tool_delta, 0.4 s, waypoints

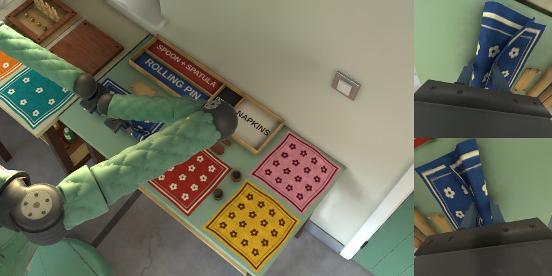R -308 1787 1003, 13 98 16, -62 21 -75, 29. L -405 1779 1082, 13 98 16, 63 -21 75, 41. Base. Camera 1809, 0 88 47, 100 0 0

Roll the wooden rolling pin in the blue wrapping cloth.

R500500500500500500490 L500500507500500500497 B500500500
